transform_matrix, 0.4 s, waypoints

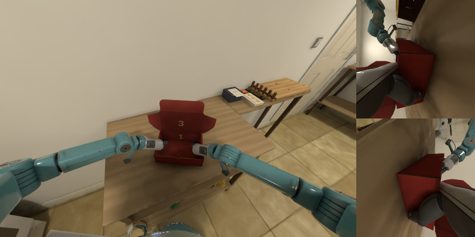R 500 -82 21, 71 -10 -69, 6 99 -9, 6, tips 15 32 123, 21 53 125, 4 53 125. L 498 138 25, 65 -5 -76, 3 100 -3, 5, tips 15 -37 123, 21 -56 124, 4 -57 123. Base. Camera 126 6 583, 72 6 -69, 8 -100 0
right matrix: -0.698 0.060 0.713 0.500 -0.019 0.995 -0.103 -0.082 -0.716 -0.085 -0.693 0.021; gripper: 0.006; thumb: 0.015 0.032 0.123; index: 0.021 0.053 0.125; middle: 0.004 0.053 0.125
left matrix: -0.761 0.035 0.648 0.498 0.006 0.999 -0.046 0.138 -0.649 -0.031 -0.760 0.025; gripper: 0.005; thumb: 0.015 -0.037 0.123; index: 0.021 -0.056 0.124; middle: 0.004 -0.057 0.123
base: 0.000 0.000 0.000

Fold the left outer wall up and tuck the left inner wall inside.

right matrix: -0.685 0.071 0.725 0.501 -0.023 0.993 -0.119 -0.082 -0.728 -0.098 -0.678 0.015; gripper: 0.000; thumb: 0.016 0.040 0.121; index: 0.021 0.047 0.122; middle: 0.004 0.052 0.125
left matrix: -0.629 -0.100 0.771 0.498 0.003 0.991 0.131 0.138 -0.777 0.085 -0.623 0.023; gripper: 0.000; thumb: 0.016 -0.044 0.122; index: 0.021 -0.055 0.124; middle: 0.005 -0.054 0.122
